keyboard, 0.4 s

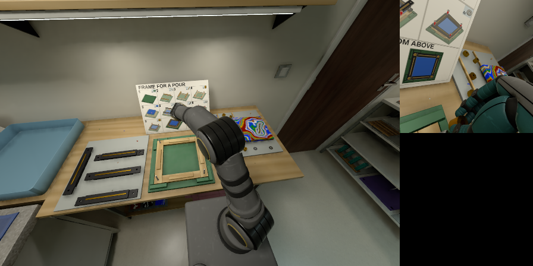R -12 551 514, 0 100 0, 78 0 62, 10, tips 13 28 104, 18 49 105, 3 51 105. Base. Head -9 49. Camera 654, 0 75 66, 100 0 0

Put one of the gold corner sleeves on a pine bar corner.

> a2 f10 s3 i1 l1 x10
